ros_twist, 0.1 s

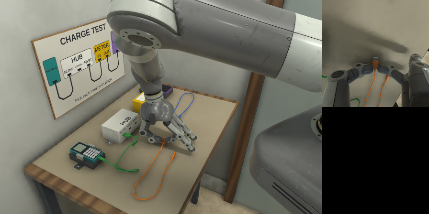R 508 142 20, -12 -12 -98, -68 -72 17, 8, tips 0 -17 158, 30 103 173, 0 15 160, -30 104 172. Base. Camera -57 481 591, 73 -42 -54, -51 -86 0

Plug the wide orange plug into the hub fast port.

twist: {linear: {x: -0.001, y: -0.001, z: 0.020}, angular: {x: 0.00, y: 0.00, z: 0.00}}
gripper: {position: 0.000}
thumb: {thumb_x: 0.000, thumb_y: 0.000, thumb_z: 0.000}
index: {index_x: 0.000, index_y: 0.000, index_z: 0.000}
middle: {middle_x: 0.000, middle_y: 0.000, middle_z: 0.000}
ring: {ring_x: 0.000, ring_y: -0.024, ring_z: 0.013}
cmd_vel: {linear: {x: 0.000, y: 0.000}, angular: {z: 0.00}}
